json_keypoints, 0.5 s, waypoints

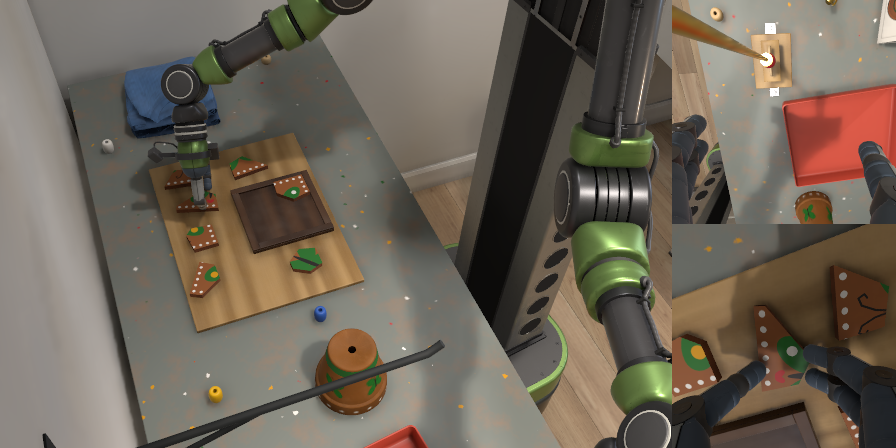R 519 -251 36, 0 0 -100, -36 -93 0, 32, tips 0 -24 144, 12 25 146, -12 25 146. L 415 632 258, 1 -1 -100, 96 -27 2, 126, tips 0 75 145, 12 -74 147, -12 -74 147. Base. Camera 756 754 1164, -30 -56 -77, -88 47 0
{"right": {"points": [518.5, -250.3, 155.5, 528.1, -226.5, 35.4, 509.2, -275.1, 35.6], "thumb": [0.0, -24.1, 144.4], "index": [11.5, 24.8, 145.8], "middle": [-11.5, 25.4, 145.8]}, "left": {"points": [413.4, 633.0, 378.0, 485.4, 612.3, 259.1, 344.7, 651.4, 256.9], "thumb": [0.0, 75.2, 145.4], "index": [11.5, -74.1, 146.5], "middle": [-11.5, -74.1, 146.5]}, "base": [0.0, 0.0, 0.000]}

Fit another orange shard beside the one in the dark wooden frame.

{"right": {"points": [520.2, -250.1, 151.9, 525.0, -236.1, 31.7, 513.1, -266.1, 32.1], "thumb": [0.0, -16.6, 142.7], "index": [11.5, 17.5, 144.6], "middle": [-11.5, 17.9, 144.4]}, "left": {"points": [413.3, 632.6, 377.6, 485.3, 611.9, 258.8, 344.6, 651.0, 256.5]}, "base": [-0.3, 0.0, 0.000]}
